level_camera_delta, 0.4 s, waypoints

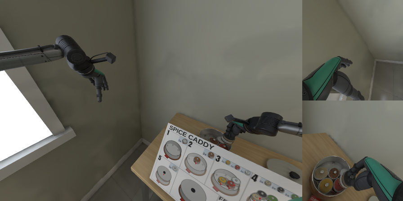R 423 436 360, 1 100 4, 35 -4 94, 4, tips 15 37 124, 24 53 125, 6 59 125, -10 42 60, -22 41 55. L -229 224 427, 0 100 0, 15 0 -99, 96, tips 15 12 123, 21 -106 124, 4 -106 125, -13 -107 122, -28 -104 102. Base. Camera 1461, 0 53 85, 100 0 0

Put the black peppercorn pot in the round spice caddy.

R437520581501523499496t500504498i499497499m500498499r500500500l500500500 L500500499 B500500500
